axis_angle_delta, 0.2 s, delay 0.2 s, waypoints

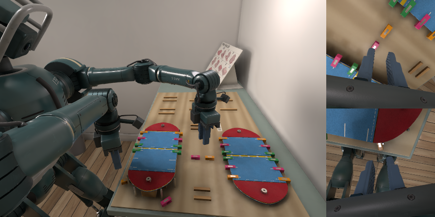R 325 -39 103, 0 0 -100, 43 -90 0, 22. L 593 96 103, 0 0 -100, 40 -92 0, 22. Base. Camera 553 -434 494, -16 88 -45, 99 15 -7

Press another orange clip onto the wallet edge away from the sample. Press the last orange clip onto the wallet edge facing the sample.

right position: 0.0 0.0 0.0; rotation: -0.66 0.15 -0.74 0.5
left position: 1.1 0.2 0.0; rotation: -0.01 -0.01 -1.00 23.1
